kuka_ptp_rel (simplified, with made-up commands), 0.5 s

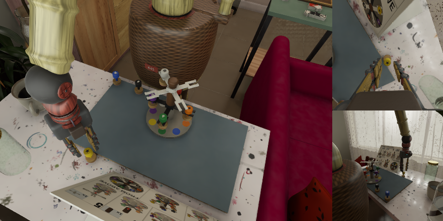R joints -1 30 35 83 -1 31 -66, 619 6 85, 0 -1 -100, 92 -39 0, 38. Torso joints 266. Camera 783 330 680, -55 -23 -80, -45 89 5

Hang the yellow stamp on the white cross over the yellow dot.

PTP_REL {A1 -0.01, A2 1.69, A3 0.59, A4 -0.84, A5 -0.03, A6 -1.46, A7 0.04}
